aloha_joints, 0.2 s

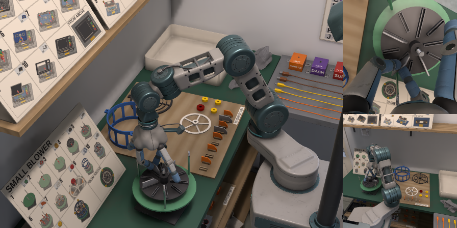R joints 37 -75 20 93 -8 68 -20, 489 158 996, -5 3 -100, 42 91 0, 0, tips 0 -9 157, 110 0 149, 0 9 157, -110 0 149. Torso joints 591. Base. Camera -26 1258 2218, 29 -71 -64, -93 -36 -2
[0.648, -1.301, 0.346, 1.629, -0.142, 1.190, -0.347, 0.00, 0.000, -0.009, 0.157, 0.110, 0.000, 0.149, 0.000, 0.009, 0.157, -0.110, 0.000, 0.149, 0.591, 0.000, 0.000, 0.000]

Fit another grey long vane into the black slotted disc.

[0.644, -1.301, 0.355, 1.631, -0.133, 1.188, -0.352, 0.00, 0.000, -0.007, 0.156, 0.110, 0.000, 0.149, 0.000, 0.003, 0.154, -0.110, 0.000, 0.149, 0.591, 0.000, 0.000, 0.000]
